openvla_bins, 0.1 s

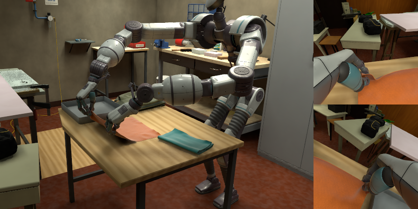R -372 45 1664, 15 95 26, -80 27 -53, 0, tips 19 51 153, 31 62 155, 5 63 156. L -210 121 1456, -26 70 67, 74 -29 60, 0, tips 23 -54 151, 32 -71 155, 7 -64 152. Base. Camera 1372, 3 -95 -31

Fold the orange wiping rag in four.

132 125 130 126 128 129 0 128 128 128 128 128 128 128 128 128 132 126 129 126 129 131 0 128 128 128 128 128 128 128 128 128 128 128 128
